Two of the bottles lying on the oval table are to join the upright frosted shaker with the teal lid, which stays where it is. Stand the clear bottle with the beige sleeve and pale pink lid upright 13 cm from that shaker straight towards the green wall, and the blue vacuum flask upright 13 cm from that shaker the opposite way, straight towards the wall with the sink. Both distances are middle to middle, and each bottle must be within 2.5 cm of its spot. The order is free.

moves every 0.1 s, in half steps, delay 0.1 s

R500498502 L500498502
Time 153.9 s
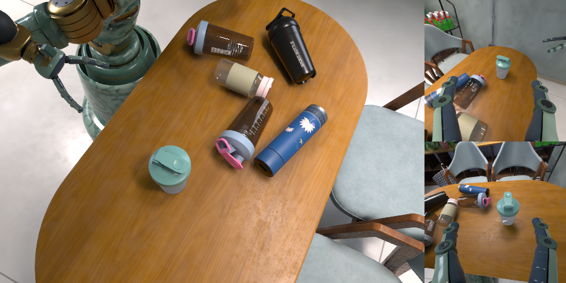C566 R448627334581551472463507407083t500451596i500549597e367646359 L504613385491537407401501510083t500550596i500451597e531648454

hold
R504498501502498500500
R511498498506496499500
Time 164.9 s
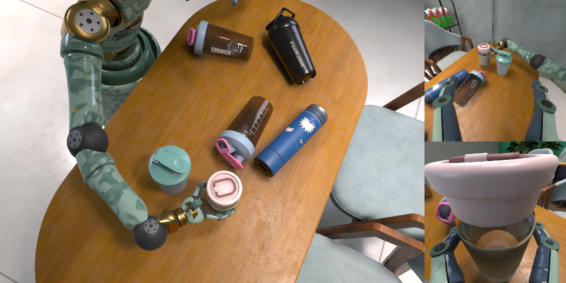C566 R511675295583523550551500414068t500461597i500540597e436667324 L504622385491537407401501510083t500550596i500451597e534651460

hold
R500498502500500500500
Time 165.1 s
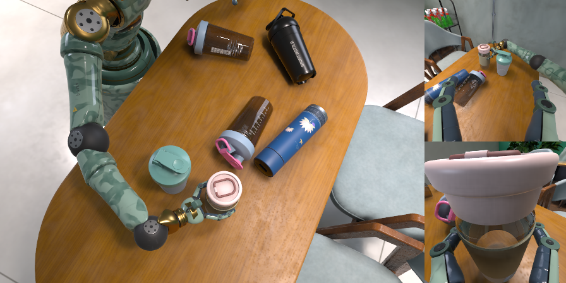C566 R511675295584523550551499414068t500461597i500540597e436667324 L504622385491537407401501510083t500550596i500451597e534651460

hold
hold
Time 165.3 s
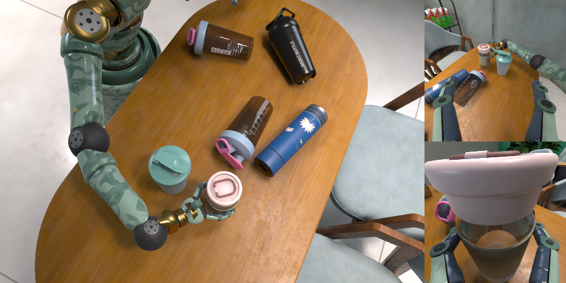C566 R511675295584522550551500414068t500461597i500540597e436667324 L504622385491537407401501510083t500550596i500451597e534651459

hold
R499498504500500500500
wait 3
Rt500538492i500445480
Rt500519500i500470498
Rt500499500i500501500
Rt500498500i500502500
Rt500496500i500504500
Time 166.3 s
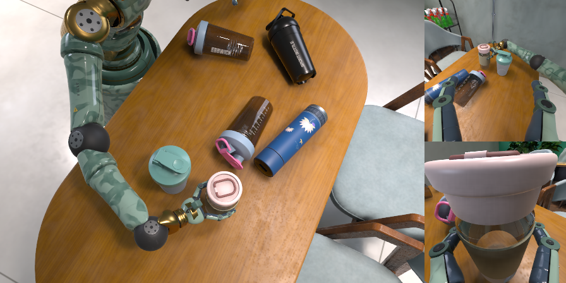C566 R511675295584522550551500414072t500459597i500542597e436667324 L504622385491537407401501510083t500550596i500451597e534651459

Rt500491499i500507500
Rt500491499
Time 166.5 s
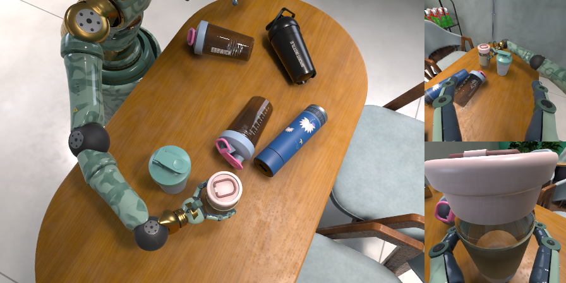C566 R511675295584522550551500414075t500457596i500543597e436667324 L504622385491537407401501510083t500550596i500451597e534651459

Rt500495500
hold
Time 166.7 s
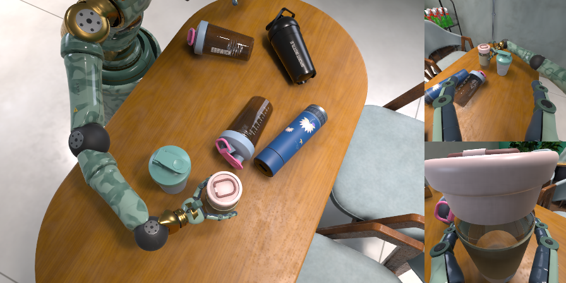C566 R511675295584522550551500414083t500449596i500549597e436667324 L504622385491537407401501510083t500550596i500451597e534651459

Rt500501501
hold
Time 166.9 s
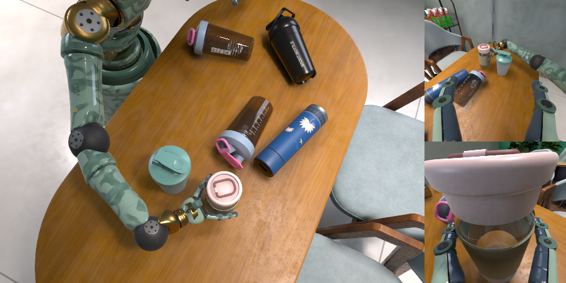C566 R511675295584522550551500414083t500449596i500549597e436667324 L504622385491537407401501510083t500550596i500451597e534651459

R494482501500500502500t500501500
R486462498
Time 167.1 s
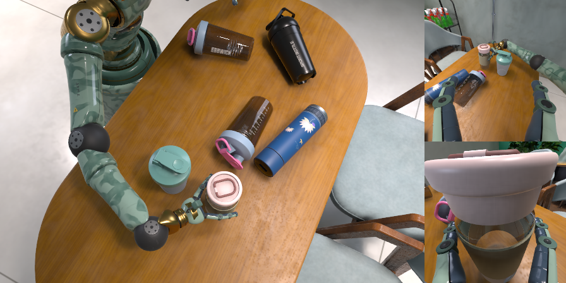C566 R511675295584522550551500414083t500450597i500549597e436667324 L504622385491537407401501510083t500550596i500451597e534651460

R479436493
R475414490498500502500
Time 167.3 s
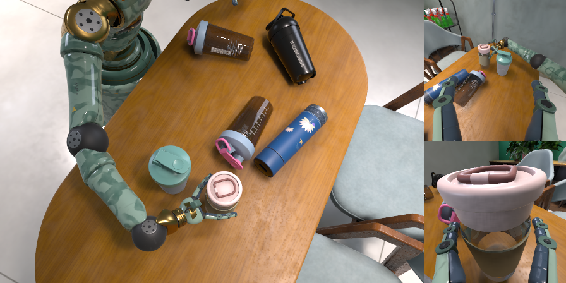C566 R509670294583523550551500414083t500451596i500549597e435664323 L504622385491537407401501510083t500550596i500451597e534651459

R487402496491498507500
R505400505484498514500
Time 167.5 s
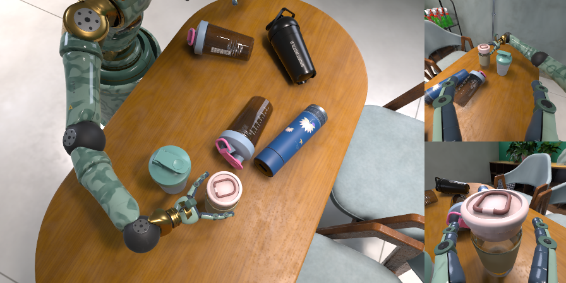C566 R507662293583524550551500414083t500451596i500549597e435661322 L504622385491537407401501510083t500550596i500451597e534651460

R525414522479496519500
R538436539474496522500
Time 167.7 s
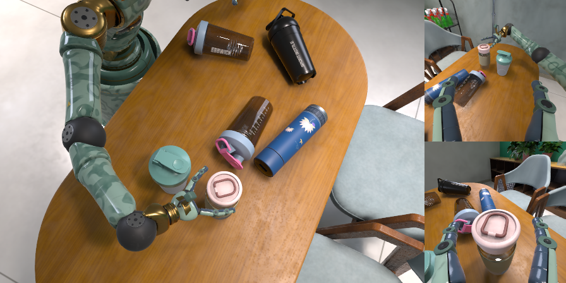C566 R508649293581533549553497415083t500450596i500549597e440652322 L504622385491537407401501510083t500550596i500451597e534651460

R550460553472496524500
R558478564472496524500
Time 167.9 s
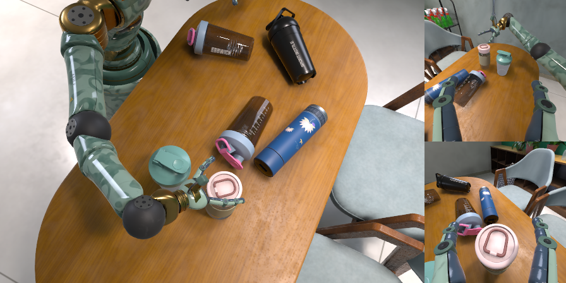C566 R513644298577545546555493416083t500450596i500549597e444648323 L504622385491537407401501510083t500550596i500451597e534651460

R563496571474496524500e537482512
R565510573474496524500e542482513
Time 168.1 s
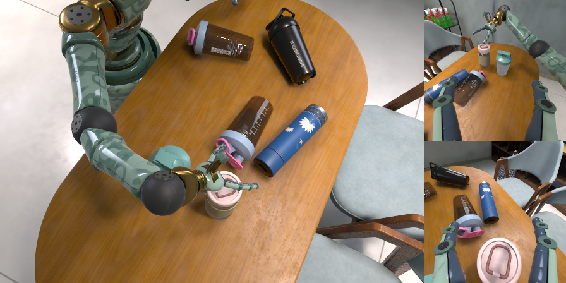C566 R518643303573554543556490418083t500450596i500549597e446647323 L504622385491537407401501510083t500550596i500451597e534651459

R565520573474496522500
R567530574474496522500
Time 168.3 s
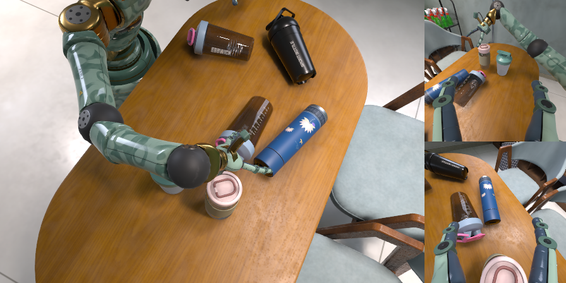C566 R525644310566564538558487420083t500450596i500549597e449645325 L504622385491537407401501510083t500550596i500451597e534651459

R565538571474496522500
R562546569474496522500
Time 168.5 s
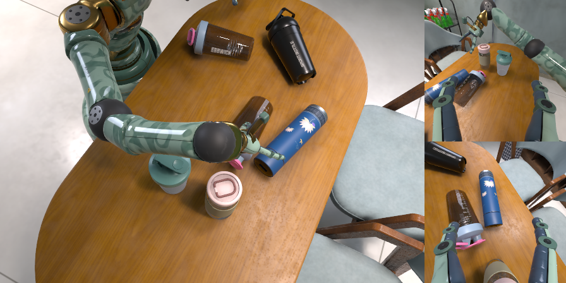C566 R535649320558575531561484423083t500450596i500549597e458644328 L504622385491537407401501510083t500550596i500451597e534651459

R557556562474496522500
R552566555474496522500
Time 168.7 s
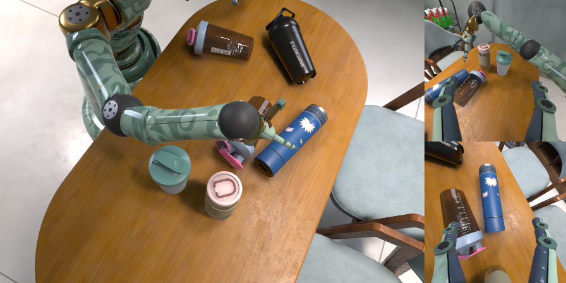C566 R541655327551582524564482425083t500450596i500549597e464645331 L504622385491537407401501510083t500550596i500451597e534651459

R542566541476496520500
R526558525481496517500
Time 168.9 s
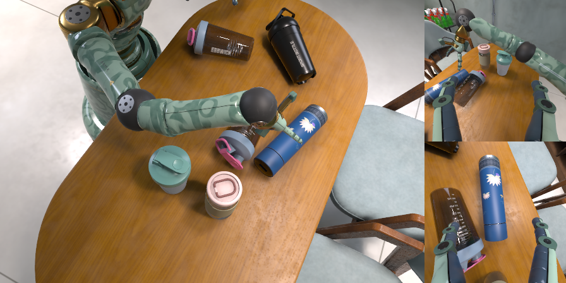C566 R545660331546587518566481427083t500450596i500549597e467645333 L504622385491537407401501510083t500550596i500451597e534651459

R512538512488498510500
hold
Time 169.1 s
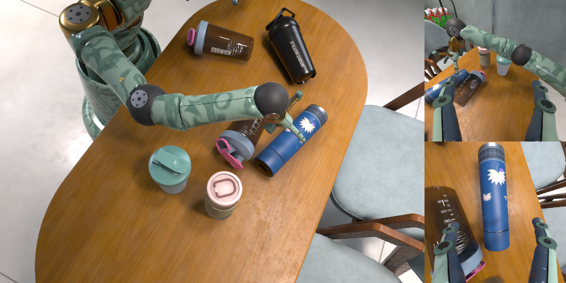C566 R549668334538592511569480430083t500450596i500549597e472647337 L504622385491537407401501510083t500550596i500451597e534651459

R498502502
hold
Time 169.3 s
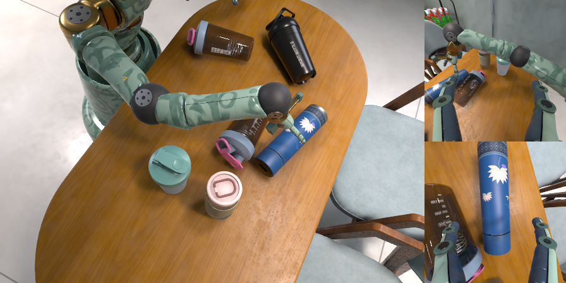C566 R549669334538592510569480431083t500450596i500549597e472647337 L504622385491537407401501510083t500550596i500451597e534651459

Rt500501500i500499500
R502510502t500505502i500493502
R509528506t500516504i500475504
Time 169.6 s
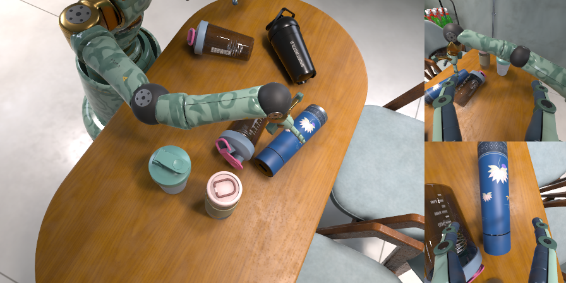C566 R550669334538592511569480430083t500451596i500548597e473647337 L504622385491537407401501510083t500550596i500451597e534651459

R519548509t500506502i500492503
R525564510498502500500t500515501i500478501
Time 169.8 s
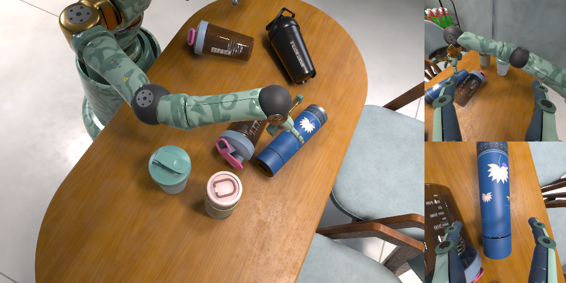C566 R551672334538592511569480430074t500456598i500541599e473648338 L504622385491537407401501510083t500550596i500451597e534651459

R527566508t500499499i500501499e528522527
R523560508500500500500t500508500i500486498
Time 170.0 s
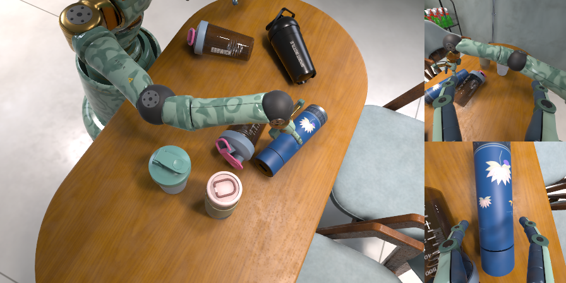C566 R554681335538592510568479430053t500465600i500529601e477652341 L504622385491537407401501510083t500550596i500451597e534651459

R517546507t500487497i500518496
R511534506i500518496
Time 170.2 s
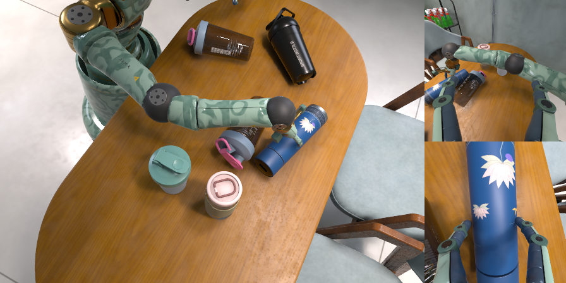C566 R557686336538592510568479430055t500465599i500530600e478653342 L504622385491536407401501510083t500550596i500451597e534651459

R505520505t500489497i500517496
Rt500496499i500507498
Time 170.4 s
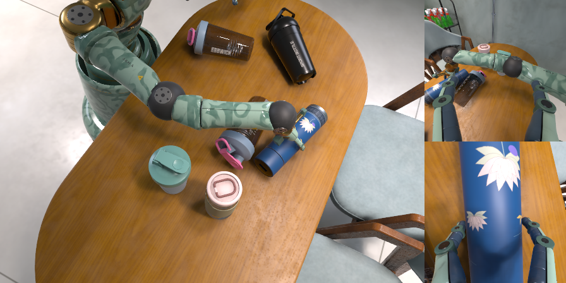C566 R558690336538592510569479430073t500457598i500540598e480655344 L504622385491537407401501510083t500550596i500451597e534651459

Ri500501500
Rt500501500
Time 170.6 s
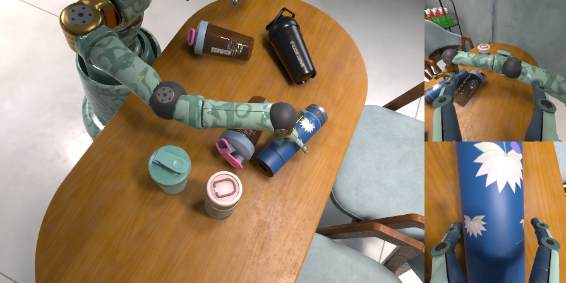C566 R559691336538592510569479430083t500452596i500548596e480655345 L504622385491537407401501510083t500550596i500451597e534651459

hold
Ri500499500
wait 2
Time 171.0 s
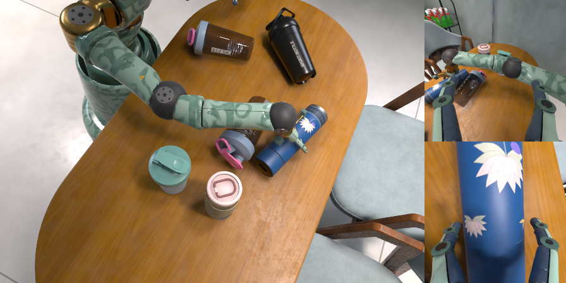C566 R559691336538592510569479430082t500454596i500546597e480655345 L504622385491536407401501510083t500550596i500451597e534651459

hold
Rt500505500i500495500
hold
R495498503t500504500i500495500
Rt500503500i500496500
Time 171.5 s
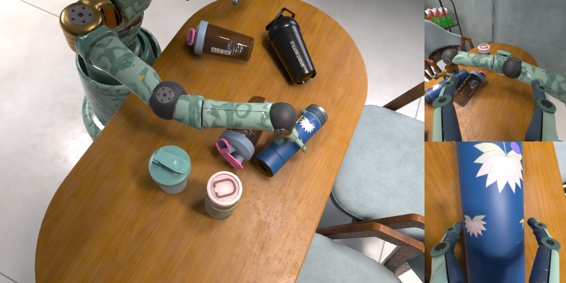C566 R559691336538592510569479430073t500458597i500542597e480655344 L504622385491536407401501510083t500550596i500451597e534651459

Ri500496500
Rt500502500i500496500
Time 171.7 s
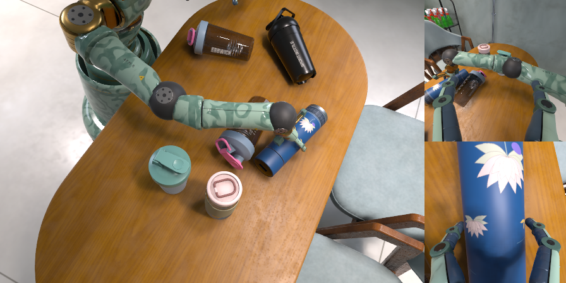C566 R558691336538592510569479430069t500460597i500540597e480655344 L504622385491536407401501510083t500550596i500451597e534651459

Rt500503500i500496500
Rt500503500i500496500
Rt500503500i500496500
Rt500503500i500500499
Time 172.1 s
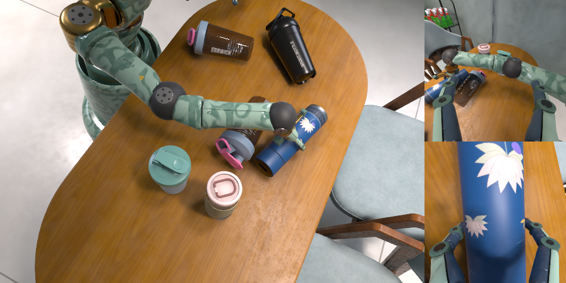C566 R558691336538592510569479430062t500463597i500536597e480655344 L504622385491536407401501510083t500550596i500451597e534651459

Rt500508501i500486500
Rt500523498i500464492
Rt500536491i500450478
Rt500538489i500450475
R498494502t500539487i500449473
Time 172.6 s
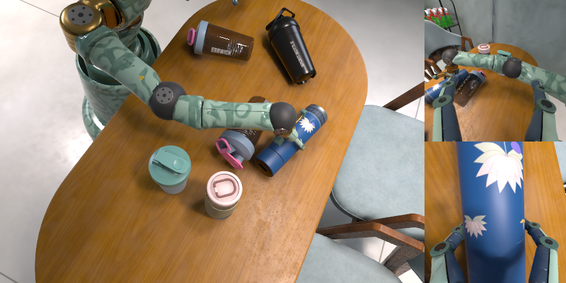C566 R558691336538592510569480430057t500465597i500533597e480655344 L504622385491537407401501510083t500550596i500451597e534651459

R496484501
R495468503
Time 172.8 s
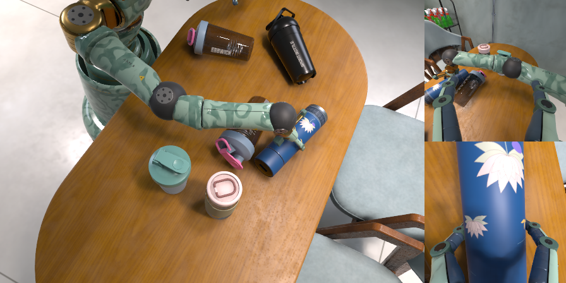C566 R559691336538592510569480430057t500466597i500533597e480655344 L504622385491537407401501510083t500550596i500451597e534651459

R495450503
R496436501
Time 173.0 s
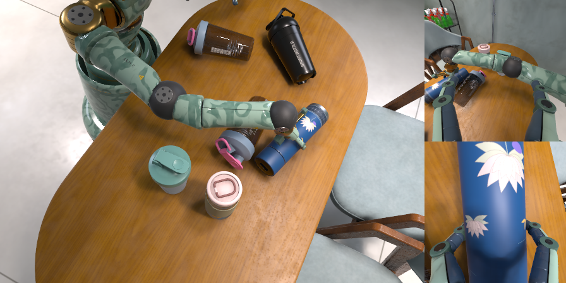C566 R558688336538592510569479430057t500466596i500534597e480654344 L504622385491537407401501510083t500550596i500451597e534651459

R496430501
R497432504
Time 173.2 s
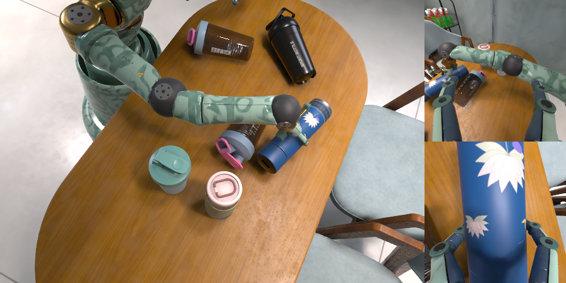C566 R558680336538592510569479430057t500466596i500534597e481649345 L504622385491536407401501510083t500550596i500451597e534651459

R497444504
R496460501
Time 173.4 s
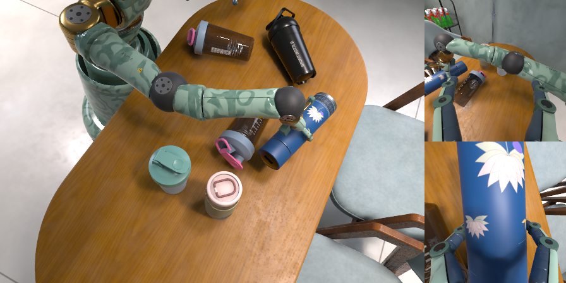C566 R559675336538592510569479430057t500466596i500534597e481647346 L504622385491536407401501510083t500550596i500451597e534651459

R496478501
hold
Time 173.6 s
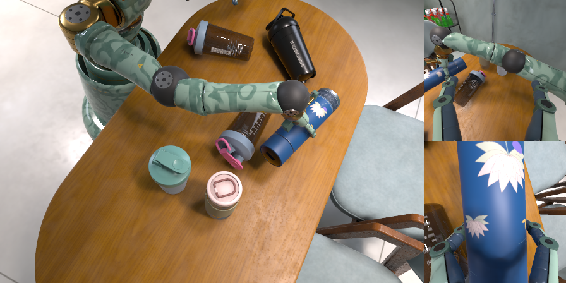C566 R559670336538592510569479430057t500466596i500534597e482644347 L504622385491536407401501510083t500550596i500451597e534651459

hold
hold
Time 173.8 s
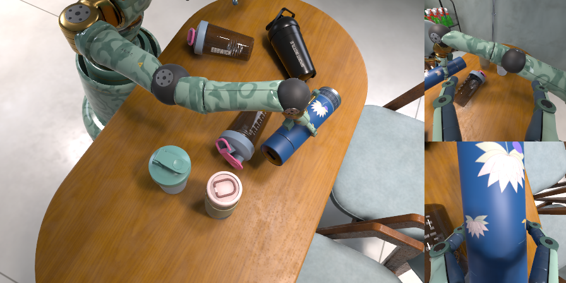C566 R559670336538592510569480430057t500466596i500534597e482644347 L504622385491537407401501510083t500550596i500451597e534651459

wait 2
R493498503
hold
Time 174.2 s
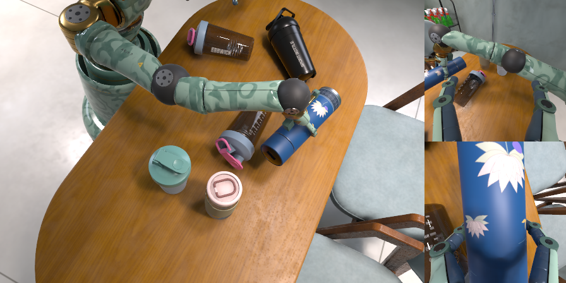C566 R559670336538592510569479430057t500466596i500534597e482644347 L504622385491536407401501510083t500550596i500451597e534651459

hold
R493494503
